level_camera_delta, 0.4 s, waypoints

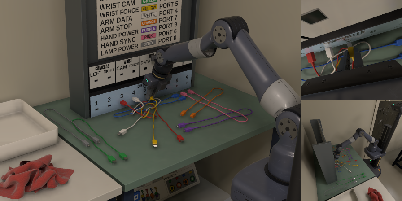R 16 755 1755, -27 90 34, 78 0 62, 14. Base. Camera 795, 1 40 91, 100 -2 0

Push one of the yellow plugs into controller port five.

R492499510500498500486 B500500500
